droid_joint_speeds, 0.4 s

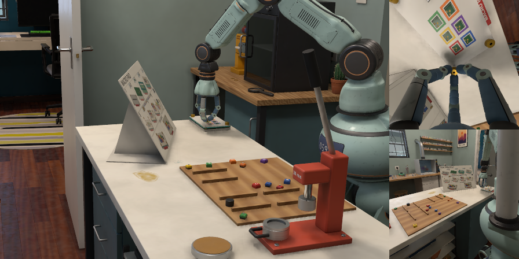R joints 49 45 90 8 41 -168, 350 -423 55, 0 0 -100, -39 92 0, 10, tips 0 -13 147, 12 6 146, -11 7 146. Torso joints 285. Base. Camera 1094 1587 590, -32 -91 -26, -95 32 2

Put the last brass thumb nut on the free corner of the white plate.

[-0.01, 0.05, -0.01, 0.01, -0.04, 0.00, 1.00, 0.000, 0.000, 0.000, -0.001, 0.003, 0.000, 0.000, 0.000, 0.000, 0.000, 0.000, 0.000, 0.000]
